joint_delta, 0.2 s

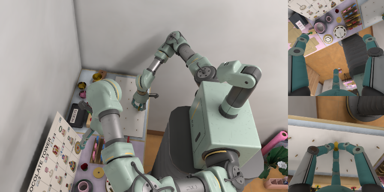R joints 54 73 -97 118 77 -71 11, 308 -383 50, 0 -1 -100, 44 90 0, 12, tips 0 -14 147, 12 7 146, -12 7 146. L joints 123 26 -94 96 -100 120 -60, 446 99 519, 0 0 -100, 0 -100 0, 142, tips 0 82 147, 71 -41 147, -71 -41 147. Torso joints 498. Base. Camera 381 515 1291, -6 -62 -78, -99 -4 11

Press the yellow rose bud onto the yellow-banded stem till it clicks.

R501501500501501499500488t500503499i496498498m504498498 B500500500
